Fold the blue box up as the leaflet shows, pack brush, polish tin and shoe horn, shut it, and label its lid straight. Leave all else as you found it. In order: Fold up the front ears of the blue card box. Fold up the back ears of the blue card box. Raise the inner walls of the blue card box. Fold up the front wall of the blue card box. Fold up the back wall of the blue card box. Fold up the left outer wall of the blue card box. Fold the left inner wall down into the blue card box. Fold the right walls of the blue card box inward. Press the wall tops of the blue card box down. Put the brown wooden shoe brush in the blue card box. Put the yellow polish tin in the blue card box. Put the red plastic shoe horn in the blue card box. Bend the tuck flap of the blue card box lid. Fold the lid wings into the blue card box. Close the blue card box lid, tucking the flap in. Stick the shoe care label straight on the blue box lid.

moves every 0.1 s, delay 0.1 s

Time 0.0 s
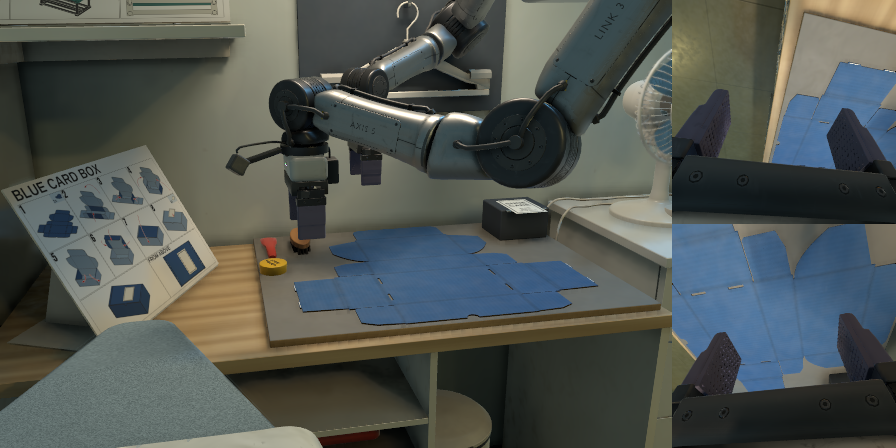C517 R512569563500600500481500598094e567495618 L488568476500600500481500598094e555530431

hold
Re506506497
Re514516491
Re521524486
Re523528482
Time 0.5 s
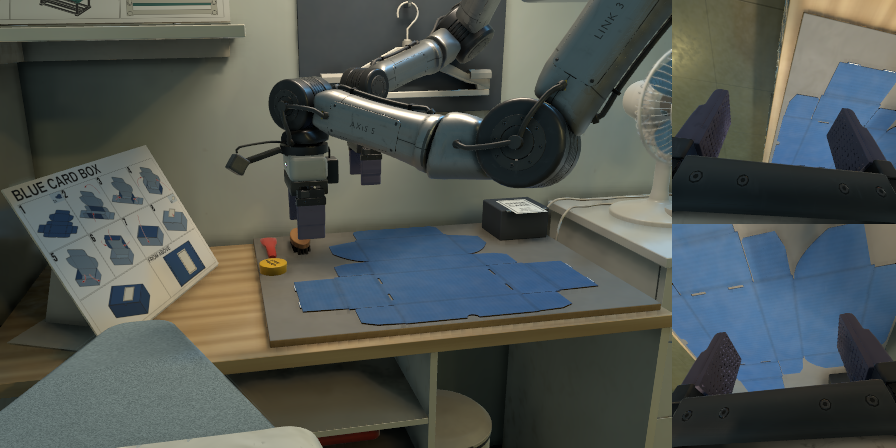C517 R512569564500600500481500598094e570498616 L487568476500600500481500598094e555530431

Re523529479
Re522528476
Re521528474
Re518527473
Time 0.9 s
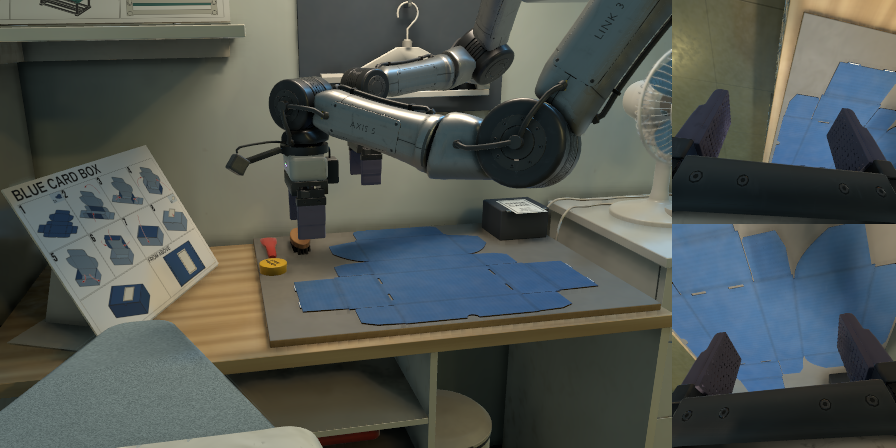C517 R513569563500600500481500598094e580510608 L487568476500600500481500598094e555530431

Re512518481
hold
hold
hold
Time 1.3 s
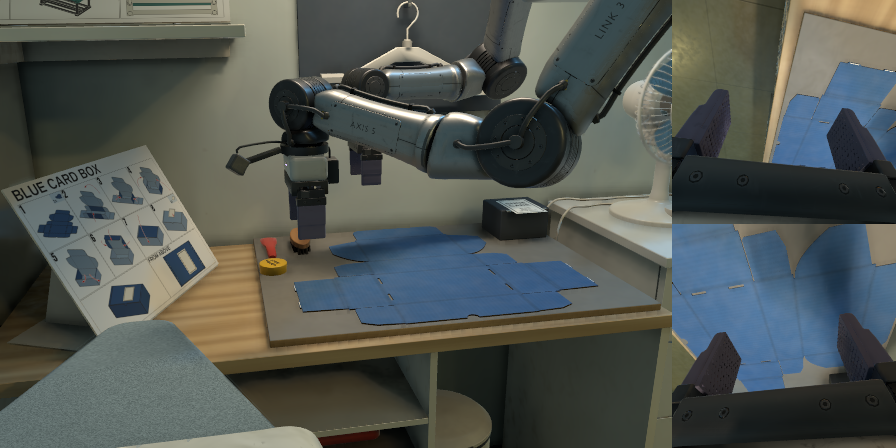C517 R513569563500600500481500598094e585517601 L487568476500600500481500598094e555530431

hold
R504502495500500500482 L507502496500501500482
R510503489 L516504491
R519507480499501500500 L530508482501502500500
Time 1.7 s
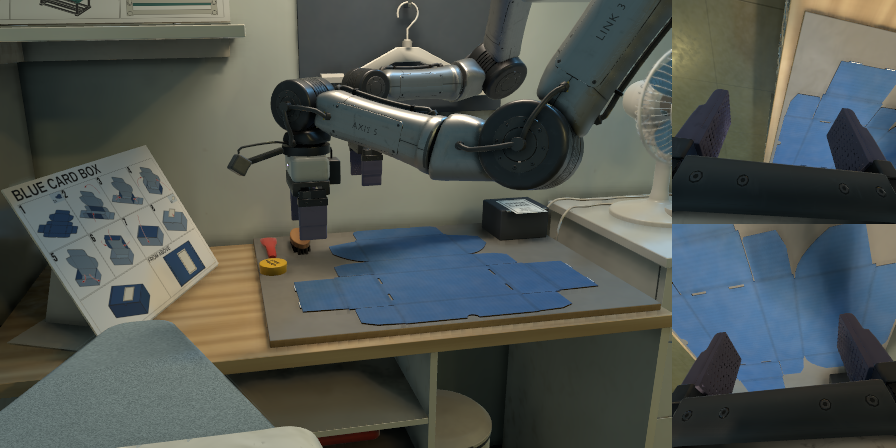C517 R513569563500600500481500598094e585517600 L489568475500600500482500598094e556530431

R526510473499502500500 L540510475501503500500
R530512468499502500500 L548512471501504500500
R533512467498502500500 L551513470501504500500
R533512467498502500500 L552513469501504500500
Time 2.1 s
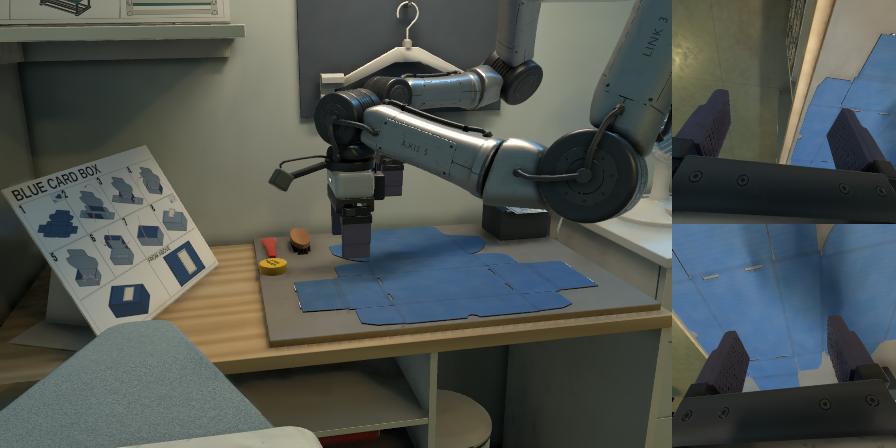C517 R524573551500600499483501599076e592520596 L506572465499600502486498599091e571537421

R533512466499502499500 L552513469501504499500
R532512465499502499500 L551513469501504499500
R532512466498502500500 L551514469501504500500
R533512467498502500500 L551513470502505500500
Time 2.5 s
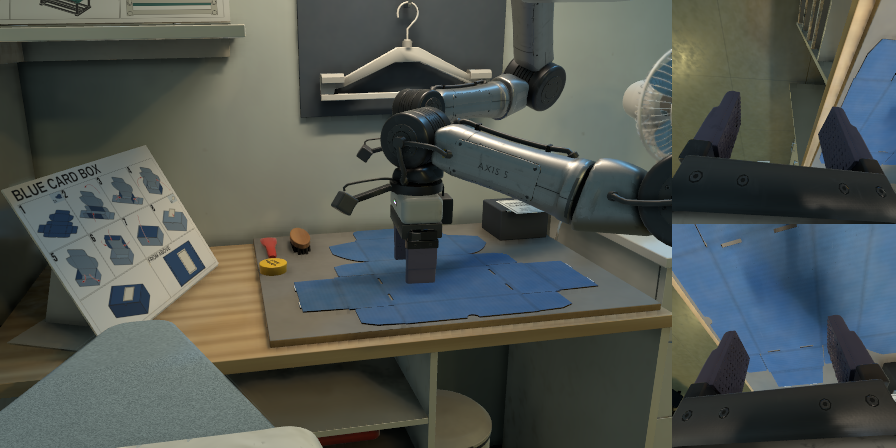C517 R540579536500600496487504599076e605524587 L531578452499600504493496600076e597540402

R533512466499502500500 L552513470502504500500e546489459
R532512465499502500500 L551513469501504500500e545484459
R532512466 L551513468501503500500
R532512469499501500500 L549512471501503499500
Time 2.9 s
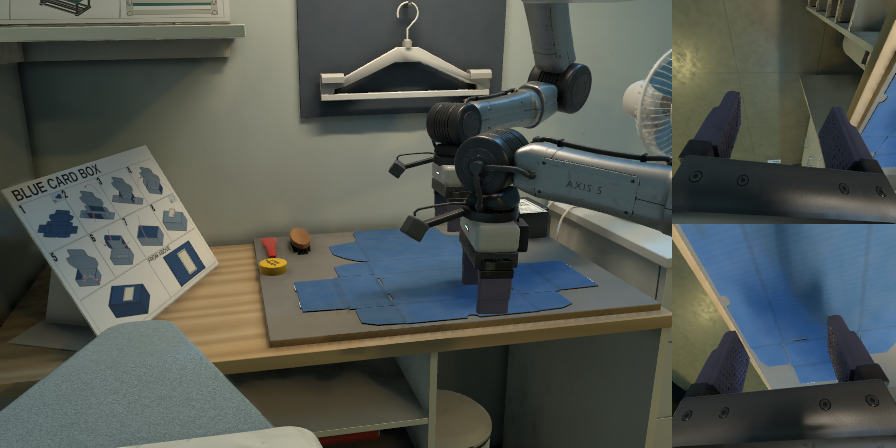C517 R552583524500600495489505599076e613525580 L550583441499600505498495600076e612536390

R529511471 L545511474
R521508478 L533509480
R513505486 L522506486
R505502494 L510503494
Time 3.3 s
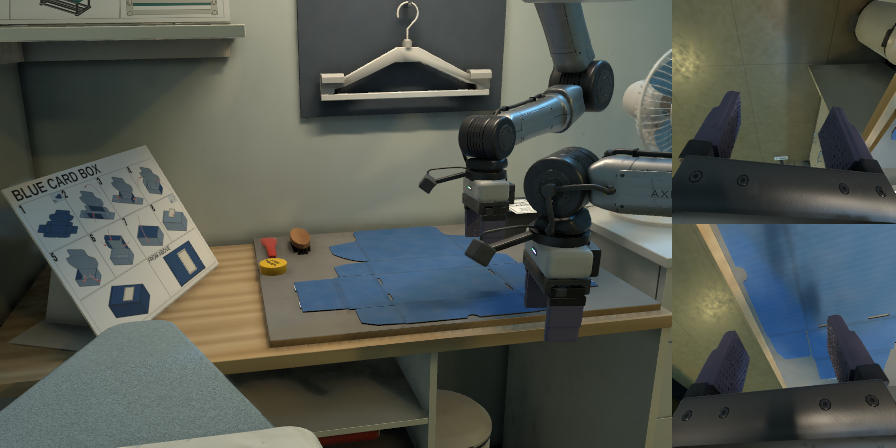C517 R564587513500600494490506599076e621525572 L567587431500600506500494600076e628527378

hold
R500500500
hold
hold
B500500496
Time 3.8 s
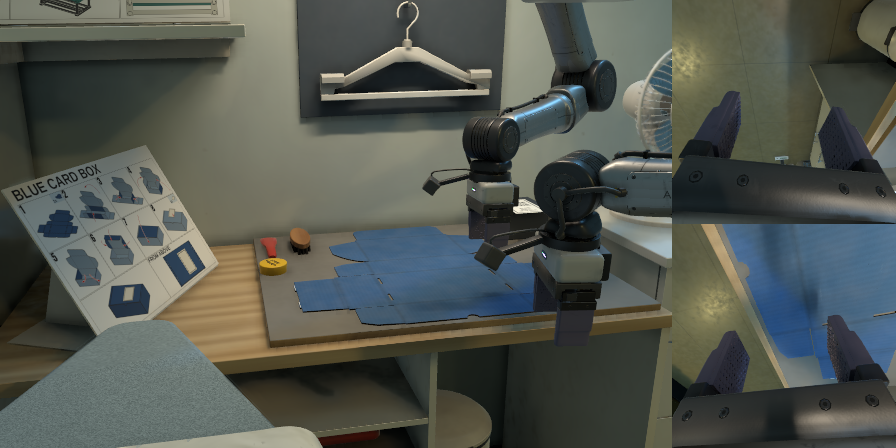C517 R564588512500600494490506599076e622525571 L569588431500600506500494600076e630525377

B501500490
B503500482
B504500474
B505500466
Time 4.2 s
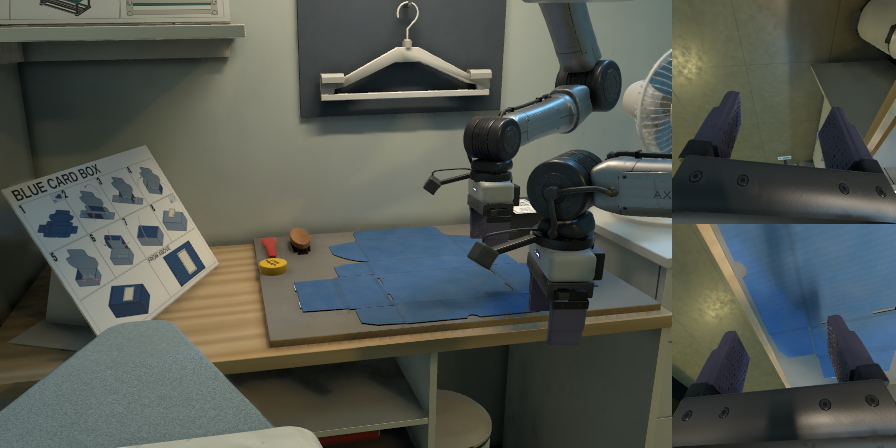C517 R565588514500600494493506600076e624525570 L566588432501600506504494600076e627525376

B505500459
B506501453
B507501447
B509501440
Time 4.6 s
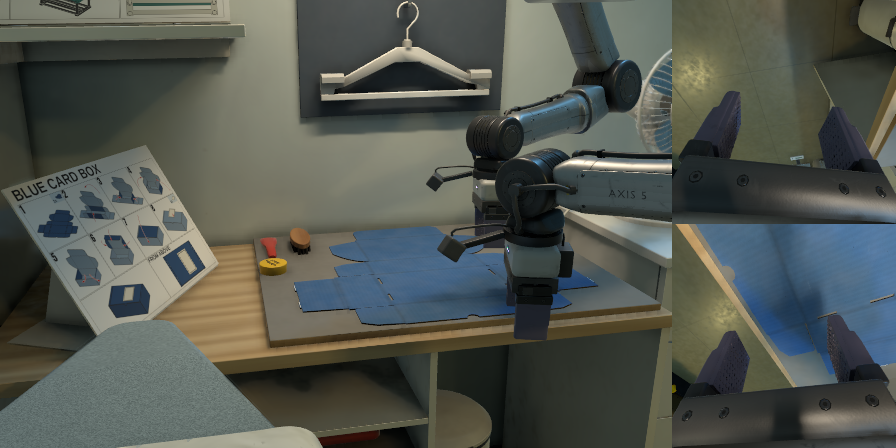C517 R567588517499600494505506600076e631525566 L558588436501600506516494599076e613525373

B510501434
B511502430
B511504426
B512505421
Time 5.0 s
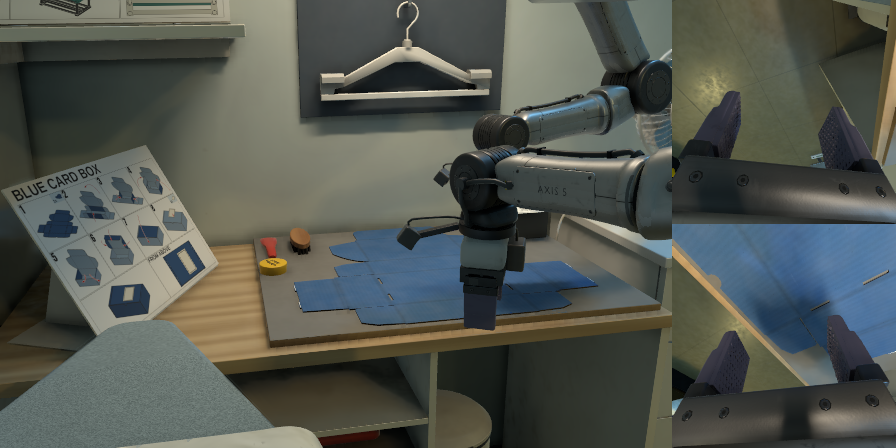C517 R571588522498600494527506596076e646525555 L544588444503600506537494593076e581525371

B512504418
B513505416
B512507414
B512508412
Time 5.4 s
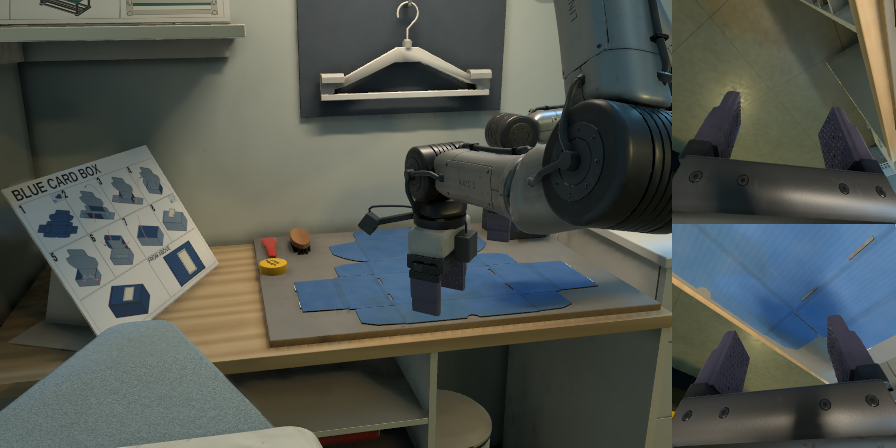C517 R575588525497600495547506588076e654525543 L533588455504600505556494583076e558525374

B512508412
B512509412
B510510413
B509511414
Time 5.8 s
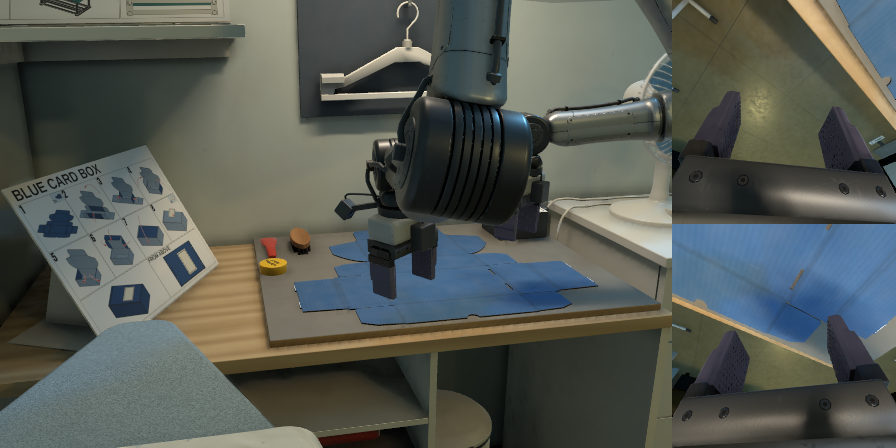C517 R581588525496600496567506574076e662525523 L523588468505600504575494566076e527525384

L500500499 B509510417
B508510420
B506510424
B505510428
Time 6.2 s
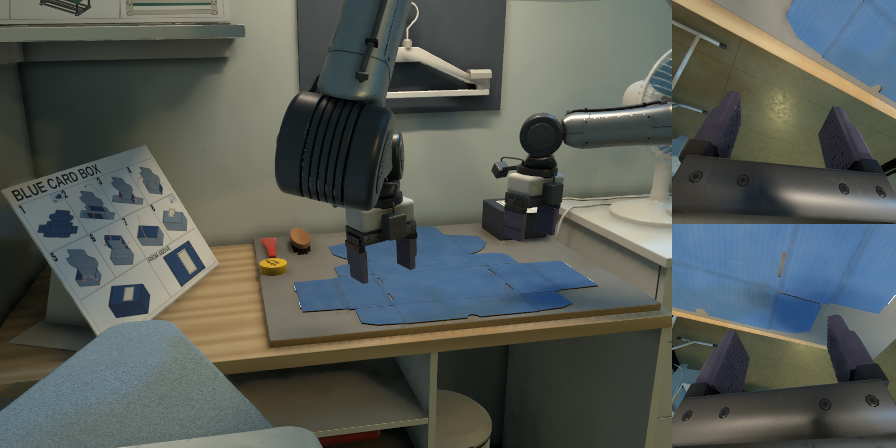C517 R586588523495600497583506556076e665525501 L516588481506600503588494547076e500525399

B505509432
B504509437
B503508443
B502507450
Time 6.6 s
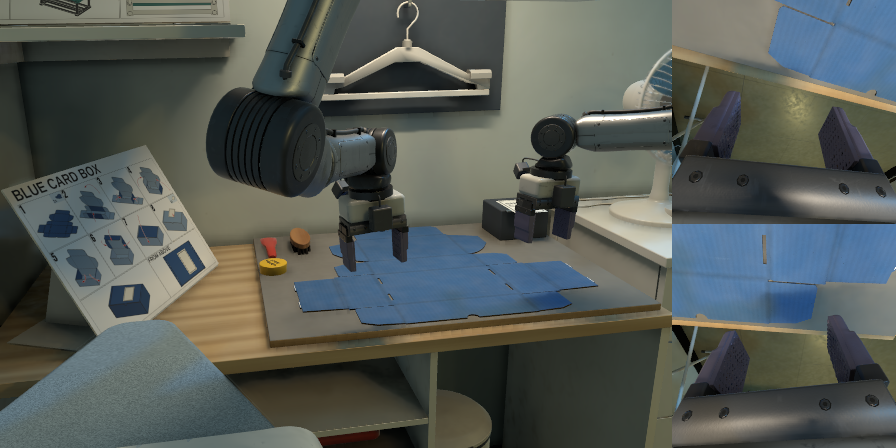C517 R591588519494600498592506539076e664525482 L514588491506600501596494529076e482525415

B501505456
B501504463
B501504470
B501503478
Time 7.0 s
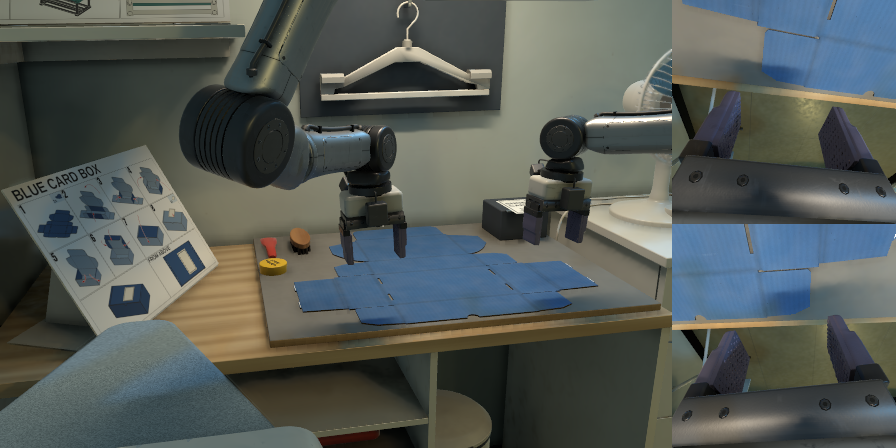C517 R594588516494600499596506527076e661525470 L514588498506600501598494517076e472525427

B500502486
B500501493
hold
hold
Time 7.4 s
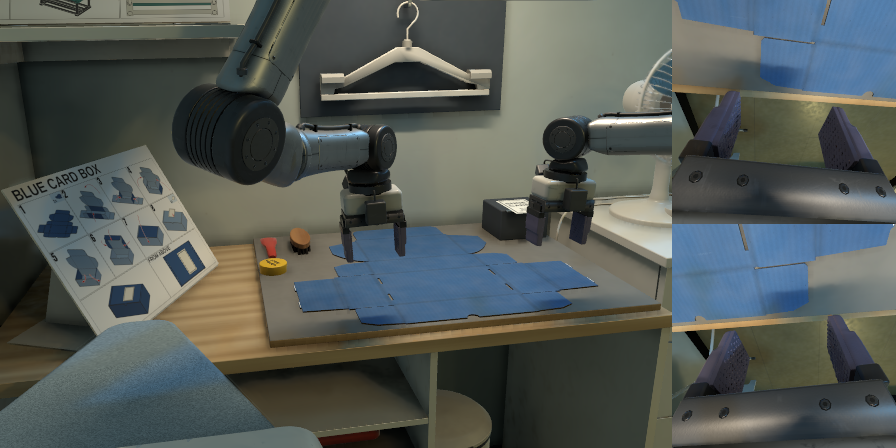C517 R595588514494600499597506523076e660525465 L514588499506600500599494513076e469525431

hold
hold
hold
hold
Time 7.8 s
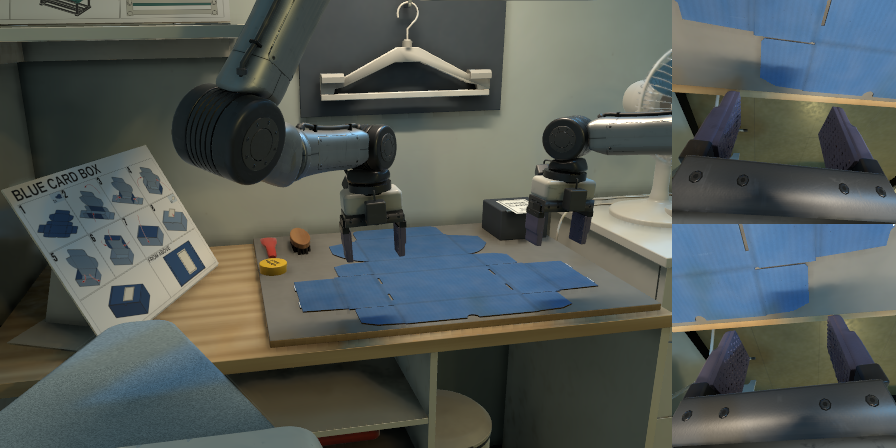C517 R595588515494600499597506524076e660525465 L514588499506600500599494513076e469525431

R500504500e500504500 L500504500e500504500
R500511500e500511500 L500511500e500511500
R500520500e500519500 L500520500e500519500
R500525500e500523500 L500525500e501523500
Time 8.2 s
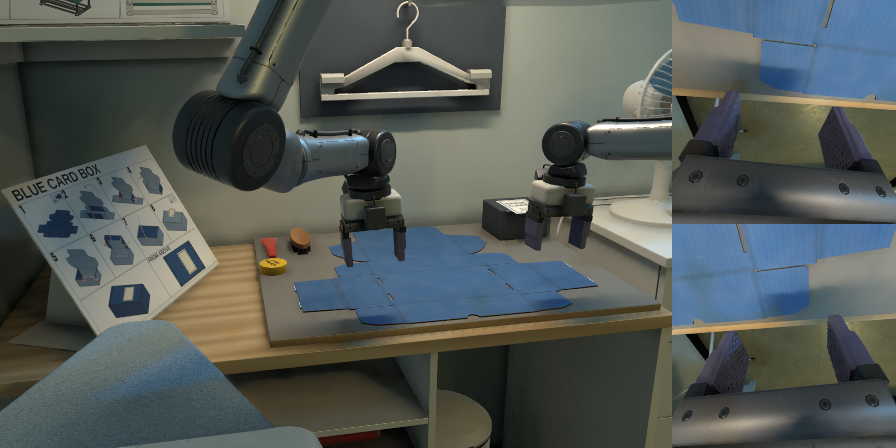C517 R595591515494600499597506524076e660527465 L514591499506600500599494513076e469527431

R500527500e499524500 L500527500e501524500
R500525500e500523500 L500525500e501523500
R500520500e501522500 L500520500e499522500
R500512500e501518500 L500512500e498518500
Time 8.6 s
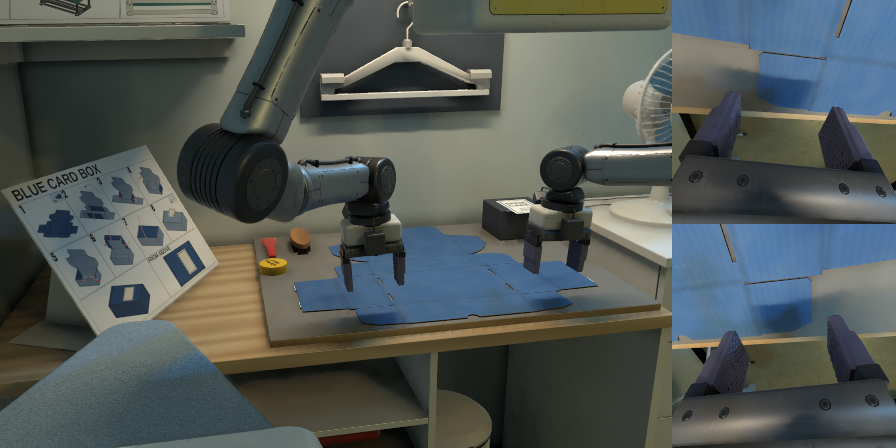C517 R595602515494600499597506524076e660536465 L514602499506600500599494513076e469537431

hold
hold
hold
hold
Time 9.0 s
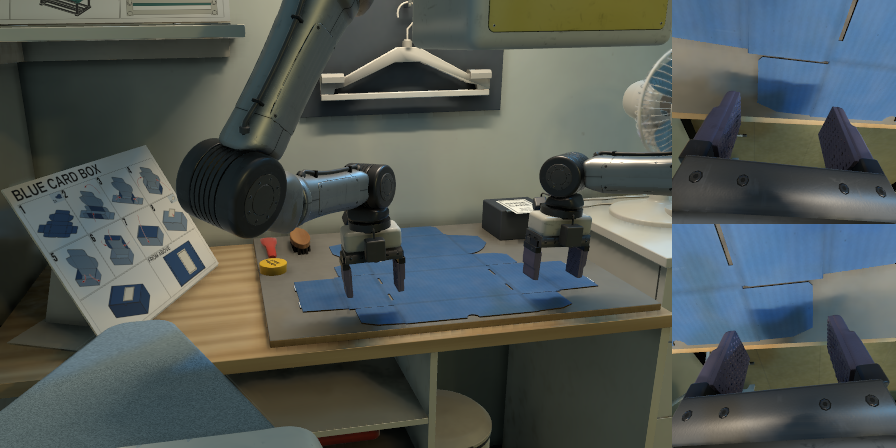C517 R595603515494600499597506524076e660541465 L514603499506600500599494513076e469541431

hold
R500506500 L501506500
R500512500 L501512500
R500520499 L502520500
R500524499 L503524500
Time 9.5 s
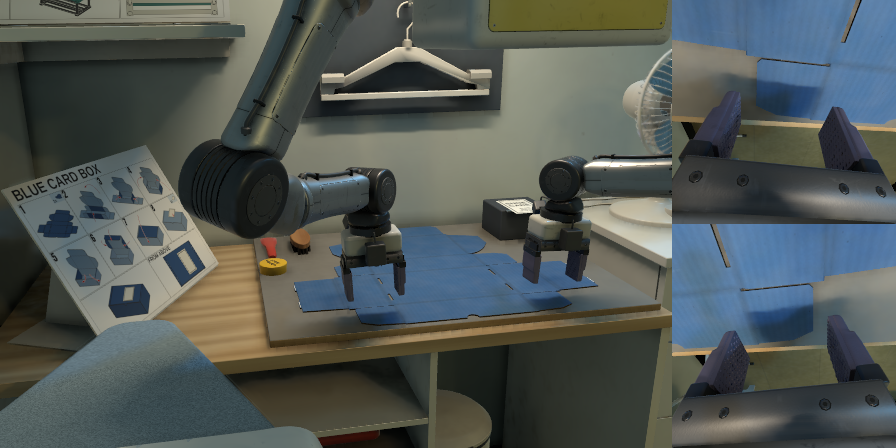C517 R595606514494600499597506524076e660541466 L514606499506600500599494513076e469542431

R500522499 L503522500
R500516500 L502516500
R499510500 L500510501
R499506500 L500506500
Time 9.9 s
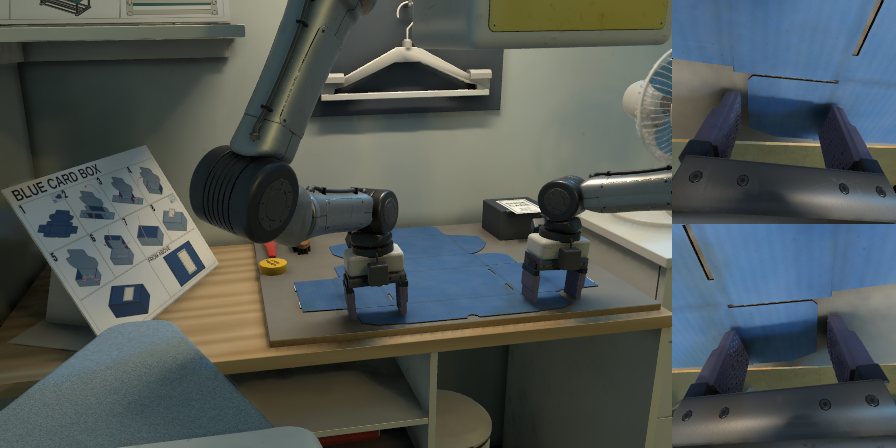C517 R595614514494600499597506524076e658542467 L515614499506600500599494513076e472544433

R499505500 L500505501
hold
hold
hold
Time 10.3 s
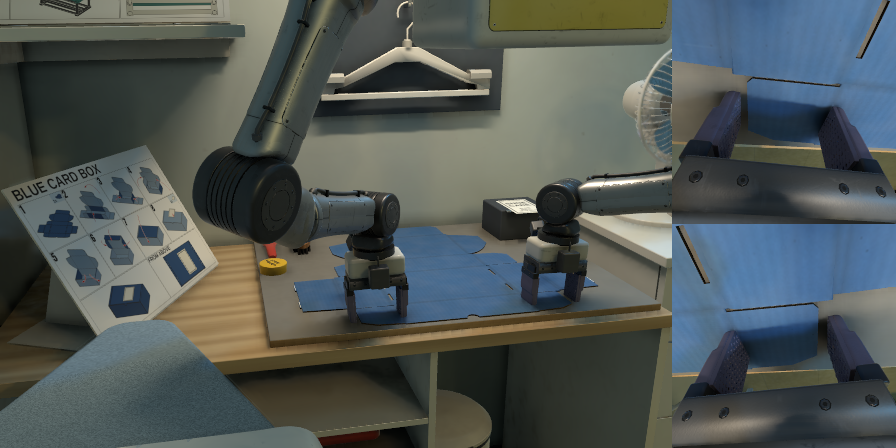C517 R595615514496600499597504524076e657543467 L515615499505600501599495513076e473544433

R495503499 L504503501
R491502498 L508502501
R491501498 L508501501
R494499499 L507499500501501497500
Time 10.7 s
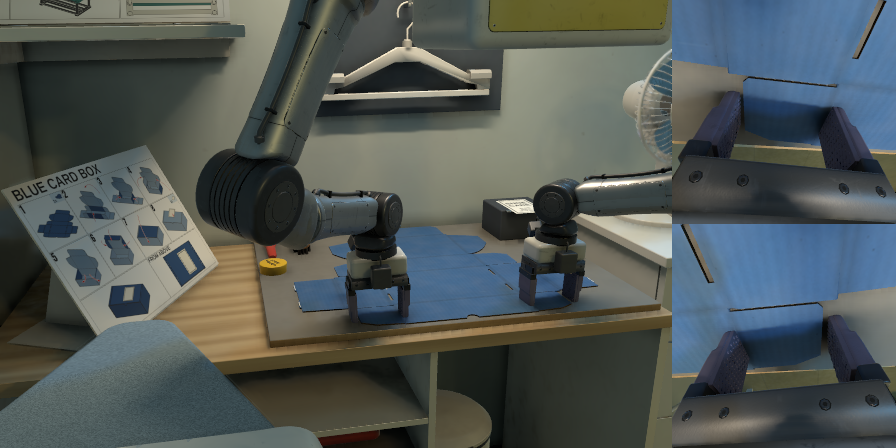C517 R593615514497600499597504524077e656543467 L516615500504600501599496514077e474544433

R496495499505501504500 L504495500506501498500
R495490499511501506500 L504491500512500498500
R494485498514502509500 L506486500516498496500
R492482499514503511500 L509482501516497494500
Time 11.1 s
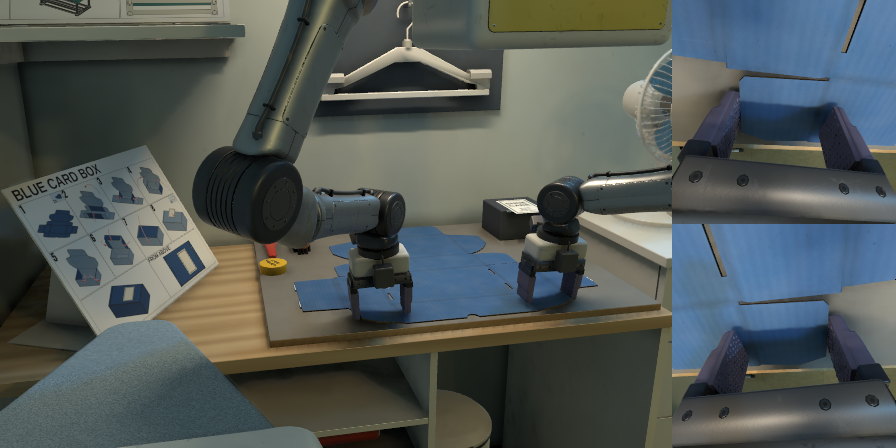C517 R592613514492599509597506523077e657541464 L517613500504599511599494514077e473543430

R487477499510505515500 L513476503514496489500
R483474499505505518500 L517474504509496484500
R479474497498502519500 L522475503503498481500
R476478496493499518500 L524479503499501481500
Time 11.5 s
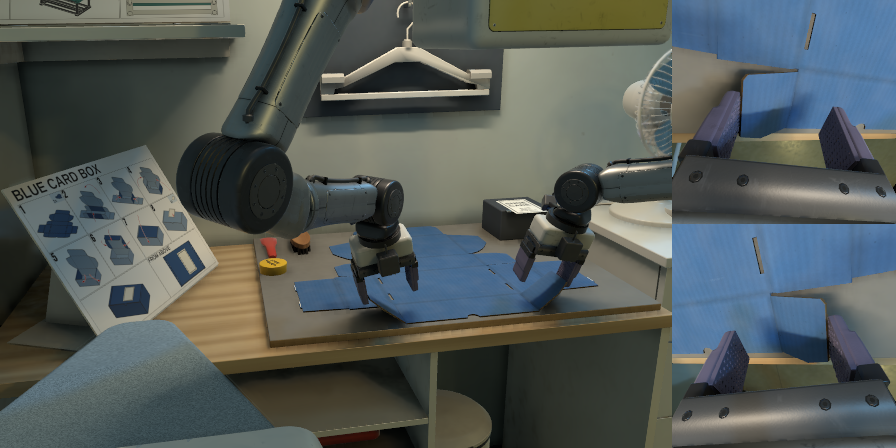C517 R588603513473594521596523518077e662535457 L521603501518594528596477517076e471538422

R476484497490497517500 L524484504496503481500
R475491497489496516500 L525491505494504481500
R475500497489495515500 L524500504494504482500
R477507497489495513500 L523506504494505484500
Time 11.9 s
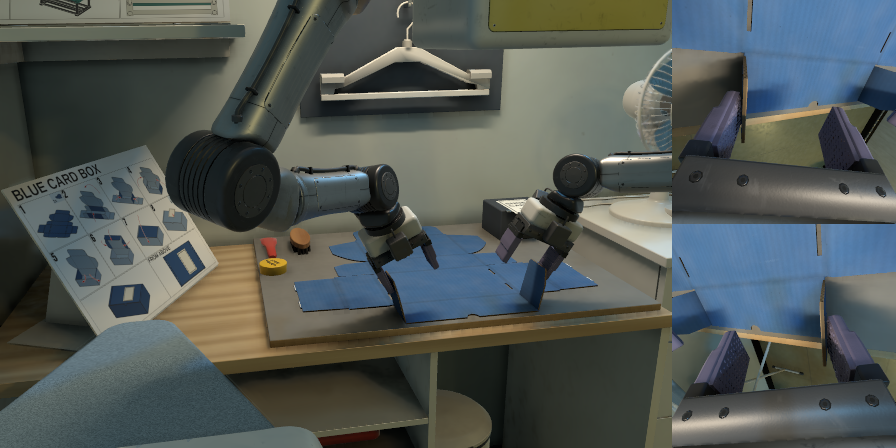C517 R578598512452588506587547516076e666536463 L531598503543588522587454516076e467538426

R481514497490495509500 L519513503493505489500
R485518497491495504500 L516517503493505493500
R488519498 L513519501
R490518498 L510518501
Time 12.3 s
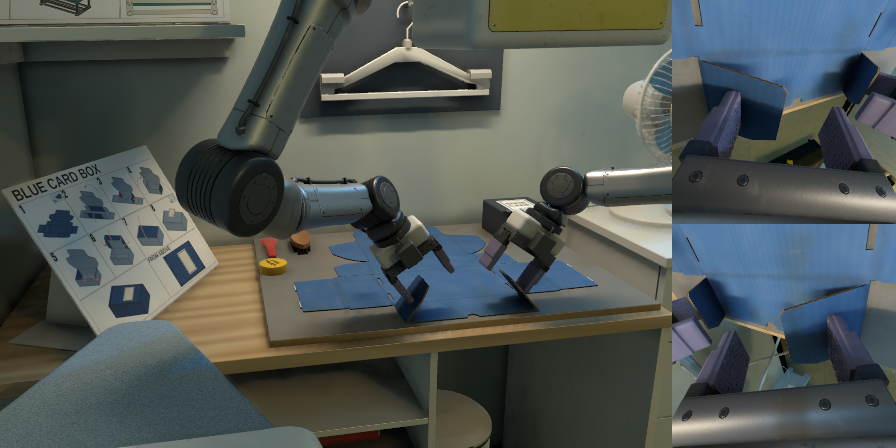C517 R571603510444582490581557515076e664542473 L539603504556582511581443515076e467542434

R494514498 L506515500
R497509498 L503510499
R499500499 L501500499
R502492499 L498492499499500500500
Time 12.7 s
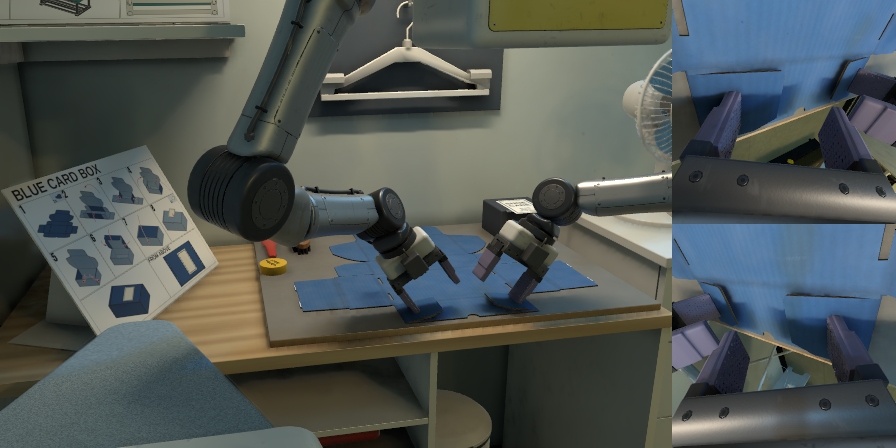C517 R569607510444583490581556515076e661544475 L541607505556582511581443515076e471544436

R509480501500500497500 L491480498499500503500
R517470504501499493500 L482470498499501508500
R525466513502497487500 L472466505498503513500
R531467525503495482500 L463467516498505518500
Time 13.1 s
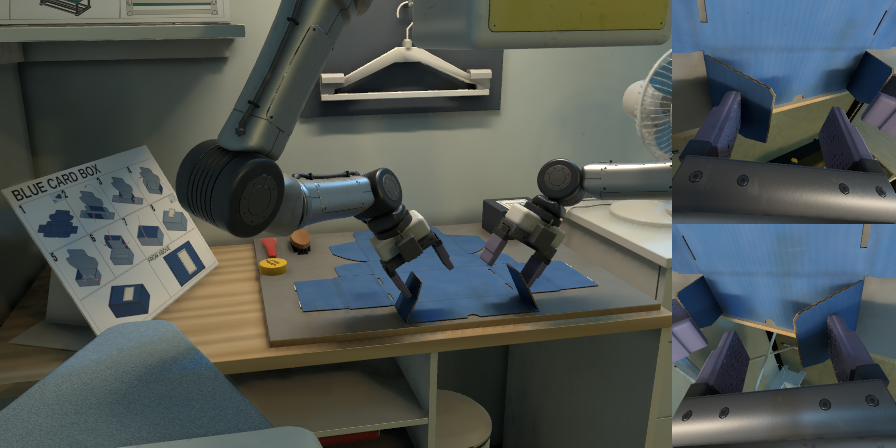C517 R575597512453588490586548517076e665542474 L534597504547588508587452515076e465541436

R527475544504496481500 L462475533498504519500
R519485555504498482500 L465485546498502518500
R513496561503499484500 L470496555498500516500
R509504563503500487500 L472504558499500513500
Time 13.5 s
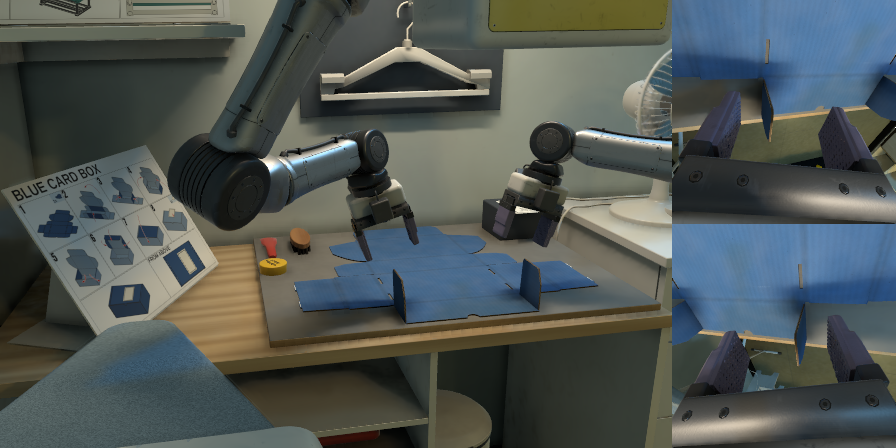C517 R583590529474596494594527522076e664546485 L521590517526596503596473512076e462543446

R508510563502500489500 L474510557499500511500
R507513561502500490500 L475513556499500510500
R504520557502500492500 L478520553499500509500
R502526551502500494500 L482526548500500507500
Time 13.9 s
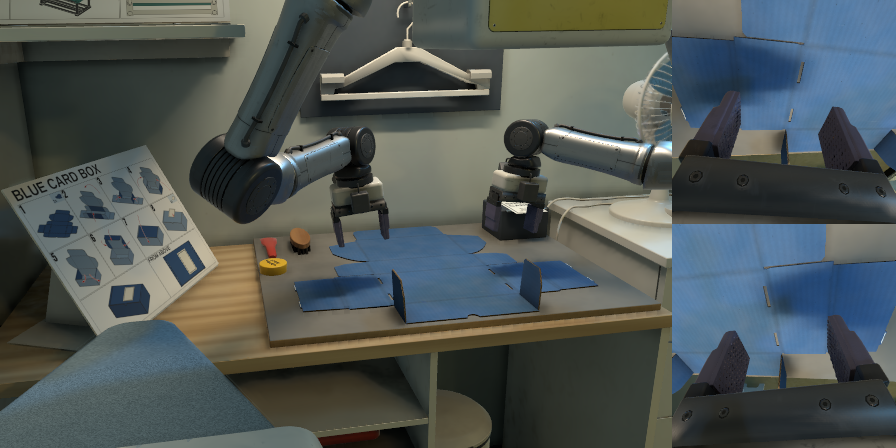C517 R585594555489599497597511523076e656551504 L509594541511599501599489513076e464546467

R501528537501500496500 L488528534
R500524523 L494524521500500501500
R500514510 L498515509
R500505502
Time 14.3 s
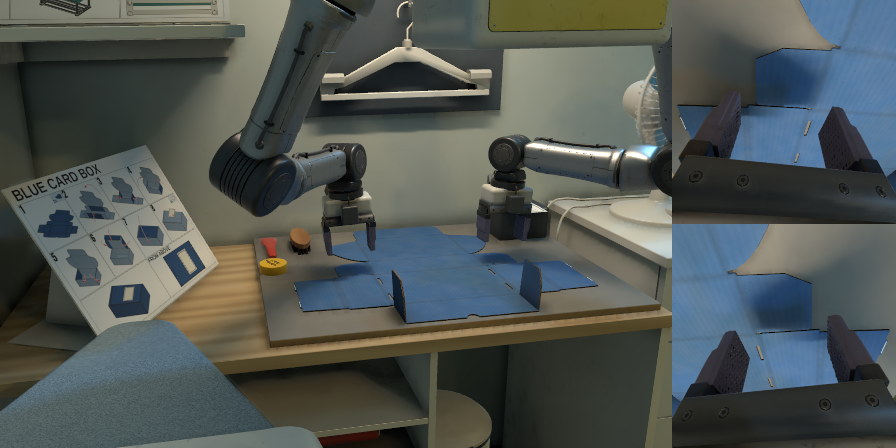C517 R585605569494600498597506523076e649553516 L504605554506600500599494513076e468548480

hold
L500500500
R500502500 L500502500
R499511501 L500510500
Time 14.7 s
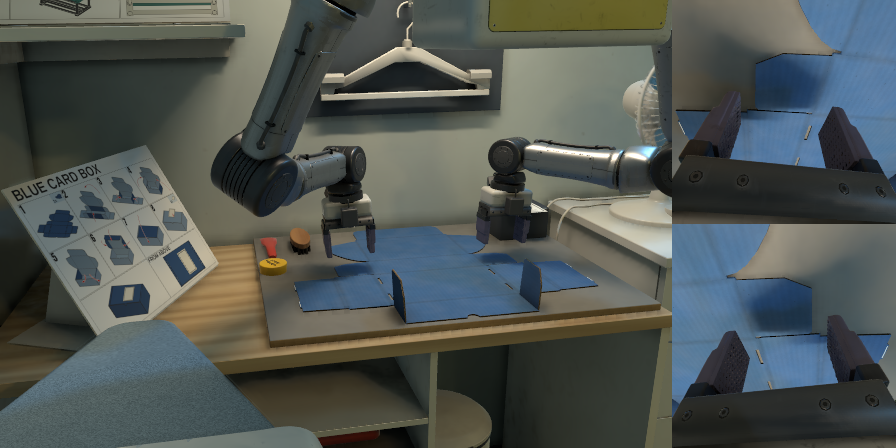C517 R585605569494600499597506523076e649553516 L504605554506600501599494513076e468548480

R498521500 L500519500
R498522500 L500522500
R499518500 L501518500
R499512501 L502513500
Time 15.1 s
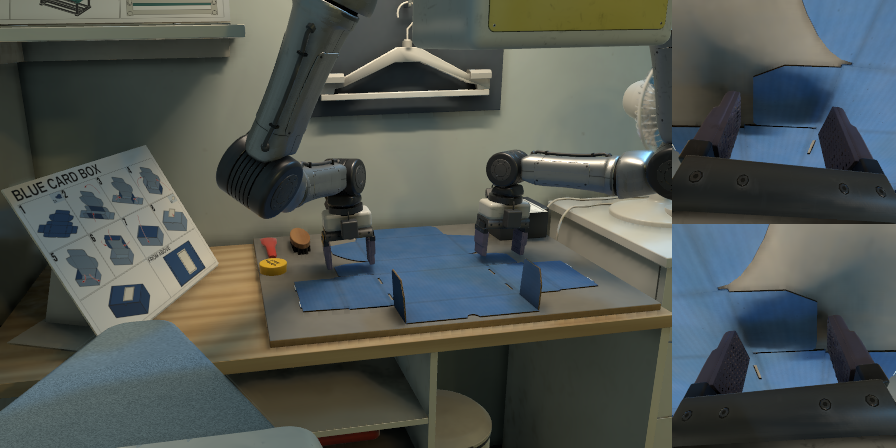C517 R584612569494600498597506523076e647554516 L504612554506600500599494513076e470549480

R498509500 L503509501
R494505499 L505505501
R492503498 L508502501
R491502498 L508501501
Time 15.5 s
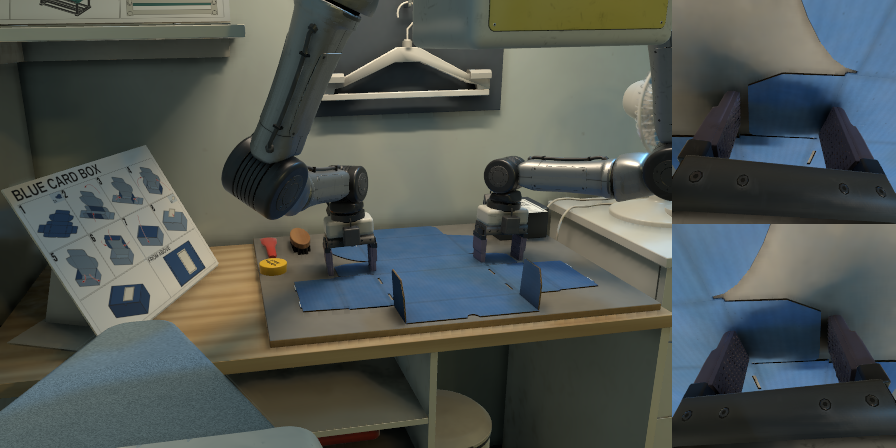C517 R584615569495600499597505523077e646554516 L505615554505600501599495514077e472549481

R493500498501500502500 L506500500501500499500
R496496498505500504500 L504496500506500499500e495499494
R496491498510500506500 L504491500512500499500
R494486498514501508500 L506485500516499497500
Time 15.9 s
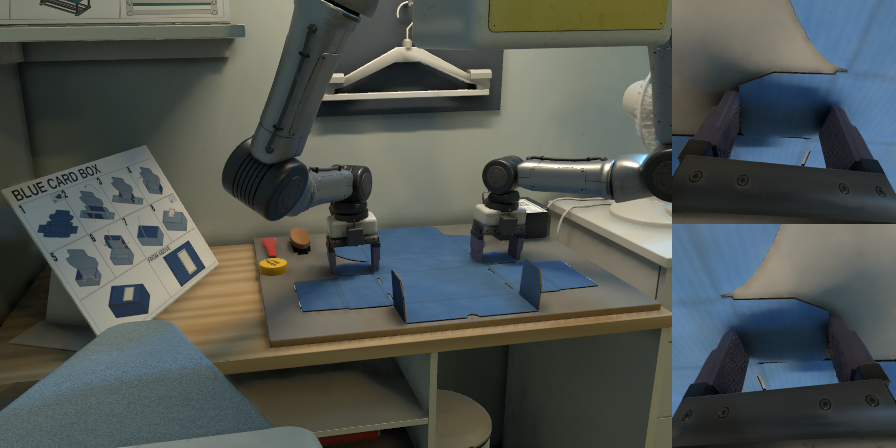C517 R582613569492600506597506523077e647554513 L507613555504600509599494514077e471549479

R491482499514503510500 L509482501516497494500
R487477499510504514500 L513477503514496489500
R483474498504505518500e510497488 L517474504509496485500
R479474497498502519500 L522474504503498482500
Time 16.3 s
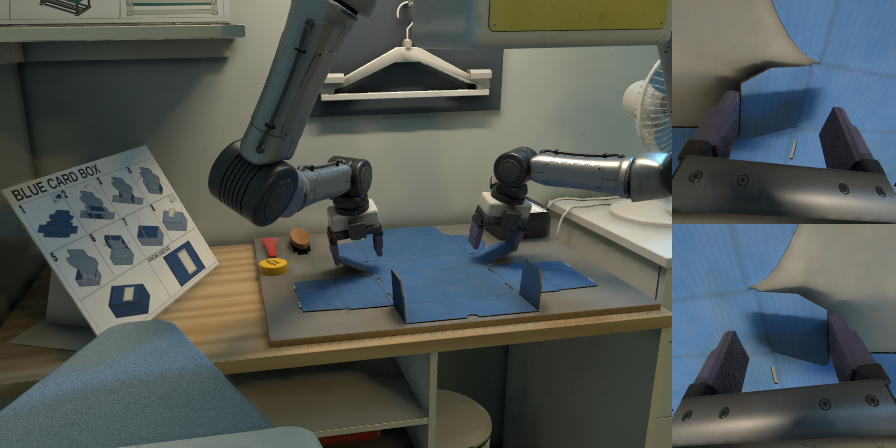C517 R580606569480596520597516519078e650554507 L509606556512596527597484517077e469549471

R476478496493499518500 L525478504499501480500
R475484496490497517500 L524484504496503480500
R474491496489496517500 L524491504495504481500
R476500496489495515500 L524500504494504482500
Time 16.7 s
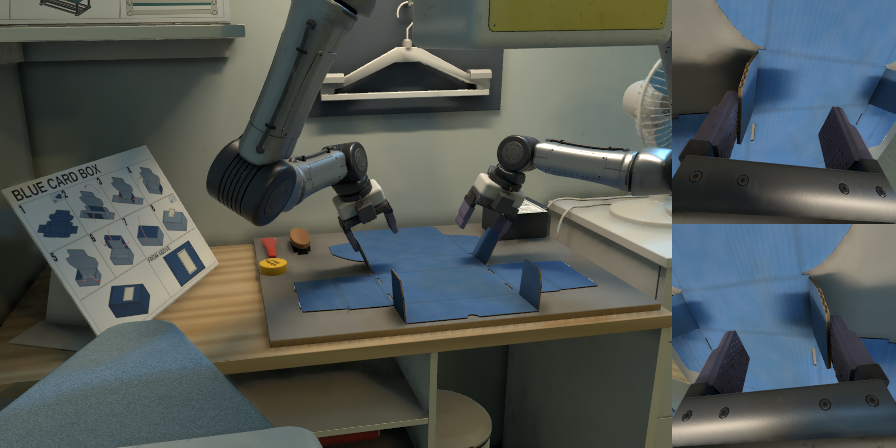C517 R570598567457590510590541517076e651553508 L518598557537590524590459517076e469549471

R478507496489495513500 L523507504494504484500
R481513496490495509500 L520513503493505489500
R484517497492495504500 L517518502493505494500
R487519498495497501500 L513519502496503497500
